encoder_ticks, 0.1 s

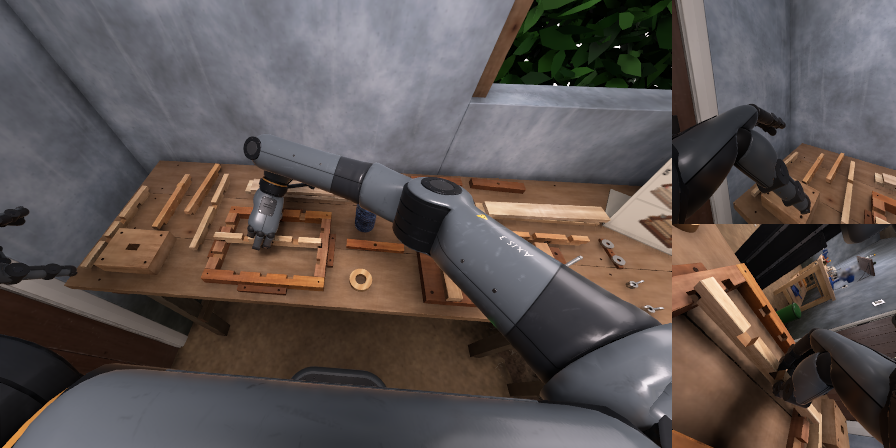R joints 76 -3 -68 49 113 -85 -126, 452 217 44, -1 38 -92, -100 3 2, 11, tips 17 33 123, 25 60 125, 6 61 124, -14 42 56. L joints 149 58 104 134 -66 -89 -114, 290 490 250, 74 -15 -66, -53 -73 -42, 96, tips 17 13 122, 29 -106 123, 6 -107 125, -13 -40 67. Torso joints 637. Base. Head 4 54. Camera 123 6 582, 59 4 -81, 7 -100 0
2916,2016,1274,2605,3339,1079,620,11,17,33,123,25,60,125,6,61,124,-14,42,56,3742,2713,3234,3573,1292,1038,751,96,17,13,122,29,-106,123,6,-107,125,-13,-40,67,637,0,0,2048,2094,2663

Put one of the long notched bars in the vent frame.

2923,2012,1249,2589,3363,1092,603,0,18,50,118,24,50,122,6,53,121,-13,42,56,3742,2714,3235,3573,1292,1038,751,96,17,13,122,29,-106,123,6,-107,125,-13,-40,67,637,0,0,2048,2095,2662
